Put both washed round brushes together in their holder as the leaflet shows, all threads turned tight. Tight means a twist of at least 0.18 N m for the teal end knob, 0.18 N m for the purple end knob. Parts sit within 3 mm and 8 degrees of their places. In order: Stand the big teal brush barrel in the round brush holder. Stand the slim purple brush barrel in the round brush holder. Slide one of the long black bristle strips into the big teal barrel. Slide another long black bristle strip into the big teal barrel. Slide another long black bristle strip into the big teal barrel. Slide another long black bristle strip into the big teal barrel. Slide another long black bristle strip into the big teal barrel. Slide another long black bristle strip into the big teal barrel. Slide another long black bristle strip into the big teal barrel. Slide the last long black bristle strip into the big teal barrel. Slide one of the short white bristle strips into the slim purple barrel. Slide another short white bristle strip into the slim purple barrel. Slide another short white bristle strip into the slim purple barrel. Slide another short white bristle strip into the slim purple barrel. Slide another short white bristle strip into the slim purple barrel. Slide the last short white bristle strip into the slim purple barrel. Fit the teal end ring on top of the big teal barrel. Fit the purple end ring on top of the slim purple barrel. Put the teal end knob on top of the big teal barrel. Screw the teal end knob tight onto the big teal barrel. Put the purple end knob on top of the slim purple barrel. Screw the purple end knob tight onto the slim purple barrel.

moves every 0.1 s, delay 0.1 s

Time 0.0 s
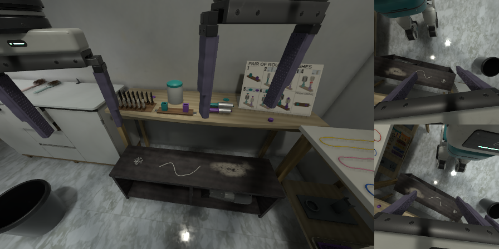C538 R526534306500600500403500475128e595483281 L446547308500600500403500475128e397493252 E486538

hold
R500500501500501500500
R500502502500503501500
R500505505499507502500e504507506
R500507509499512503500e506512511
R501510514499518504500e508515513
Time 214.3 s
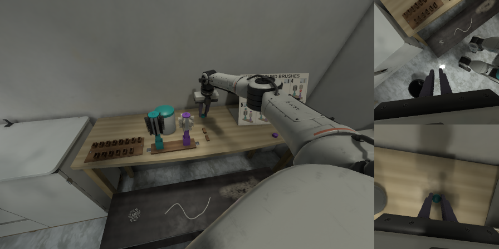C540 R526619420497598518598500517026e560541340 L393568269503600509595500468015e381516190 E465540

R475452479499498500500
R471453476499498500500
R470454475499498500500e500475497
R469454474499498500500
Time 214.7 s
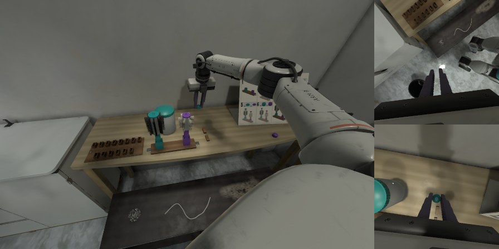C540 R515597411496598518598500520026e563530339 L393568269503600509595500468015e381516190 E465540

R468455473499498500500
R467457473
R466460473499498500500
R465469471499497500500
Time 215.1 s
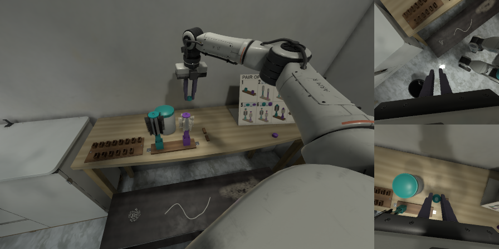C540 R501578399496598518597500523026e558521338 L393568269503600509595500468015e381517190 E465540

R464478470500498500500
R465488471500498500500
R465494471500497500500
R465499471
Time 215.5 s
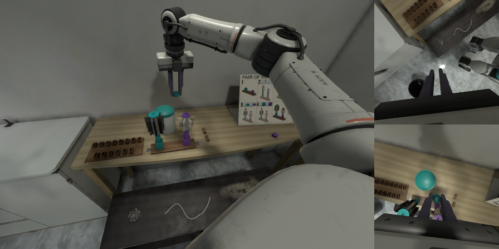C540 R485570386496598518596500526026e551518337 L393568269503600509595500468015e381517190 E465540

R466500472499498500500
R466501472499497500500e479495496
R468501474500497501500e480494496
R476504480
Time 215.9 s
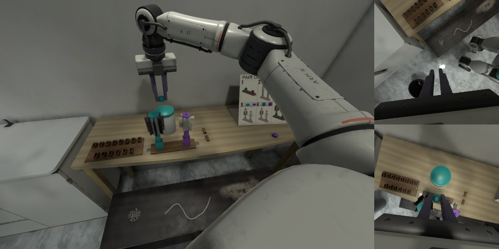C540 R470570374495598517595499530026e541516336 L393568269503600509595500468015e381517190 E465540

R485508487
R493507495499499500500
hold
hold
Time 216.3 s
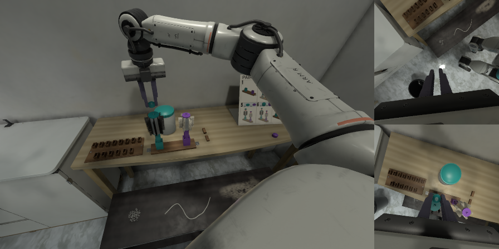C540 R464572369495598517595500532026e539516335 L393568269503600509595500468015e381517190 E465540

hold
R503500491
R506501482
R506503481
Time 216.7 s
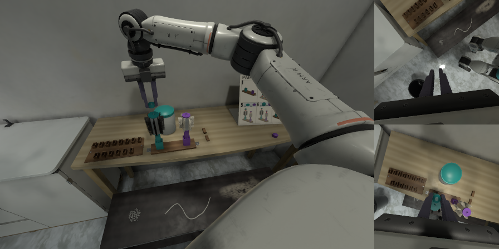C540 R465572367494598517595500532026e542516336 L393568269503600509595500468015e381517190 E465540

R505504484
R503503491
R501501497
hold
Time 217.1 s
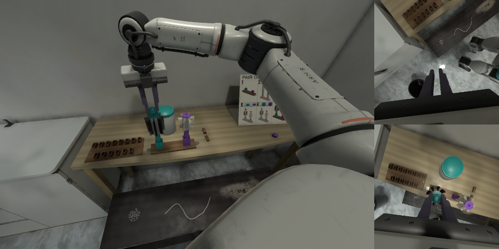C540 R467573361494598517595500532026e544516336 L393568269503600510595500468015e381517190 E465540

hold
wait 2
R500502500
R500503501
R500503501
